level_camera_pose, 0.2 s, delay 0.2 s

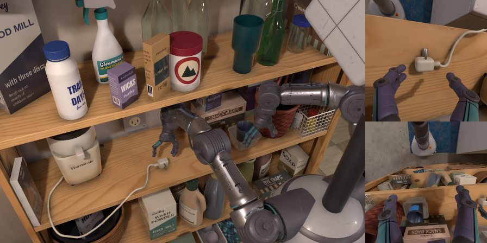R 245 743 752, 0 100 0, -92 0 -39, 83, tips 0 -50 96, 8 49 97, -8 49 97. L -61 870 806, -19 96 -19, -90 -25 -36, 60, tips 0 36 96, 8 -35 97, -8 -35 97. Camera 927, 0 67 75, 100 0 0
R561686438500600500408500461083t500500500i500500500m500500500 L485717451481596481410475464060t500500500i500500500m500500500

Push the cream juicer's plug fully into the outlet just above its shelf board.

L484719451481596481410475464056t500495501i500502500
